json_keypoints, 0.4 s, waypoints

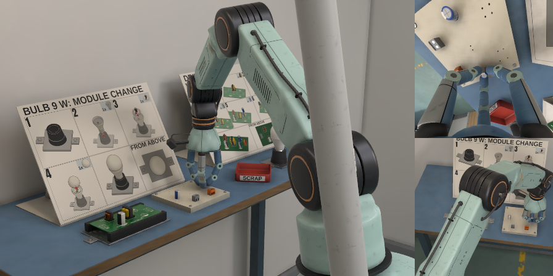R 369 -453 34, 0 0 -100, 24 -97 -1, 9, tips 0 -12 147, 12 6 147, -11 6 147. Camera -195 1038 607, 34 -90 -27, -94 -35 0
{"arm": {"points": [369.8, -453.1, 154.1, 365.9, -438.4, 34.2, 372.9, -466.8, 34.1], "thumb": [0.0, -12.2, 146.9], "index": [11.6, 6.4, 146.7], "middle": [-10.6, 6.4, 146.8]}}

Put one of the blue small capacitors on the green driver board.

{"arm": {"points": [369.7, -453.2, 157.8, 366.9, -442.9, 37.9, 371.7, -462.3, 37.8], "thumb": [0.0, -5.4, 143.2], "index": [3.0, 1.0, 141.9], "middle": [-1.3, 1.2, 141.4]}}
